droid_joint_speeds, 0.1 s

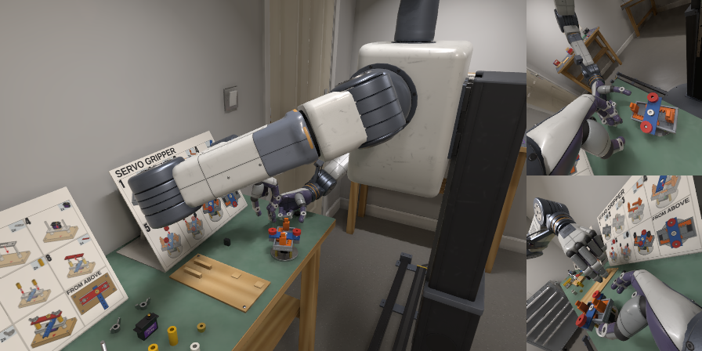R joints 29 54 -85 103 8 23 108, 337 -45 71, -37 89 -26, 92 38 1, 67, tips 15 6 124, 24 88 125, 6 88 125, -10 41 66, -21 39 59. L joints 64 36 -88 109 91 -56 -45, 381 14 117, 0 0 -100, 35 94 0, 28, tips 15 -25 124, 24 -68 125, 6 -68 125, -10 -40 66, -22 -39 59. Torso joints 826. Base. Camera -71 757 596, 48 -78 -39, -86 -52 -1

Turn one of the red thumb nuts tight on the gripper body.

[0.00, 0.00, 0.00, 0.00, 0.00, 0.01, 0.00, 0.30, 0.000, 0.000, 0.000, 0.000, 0.000, 0.000, 0.000, 0.000, 0.000, 0.000, 0.000, 0.000, 0.000, 0.000, 0.000, -0.03, 0.11, -0.01, 0.21, -0.46, 0.18, 0.81, 0.71, 0.000, 0.000, 0.000, 0.000, 0.000, 0.000, 0.000, 0.000, 0.000, 0.000, 0.000, 0.000, 0.000, 0.000, 0.000, 0.000, 0.000, 0.000, 0.00]
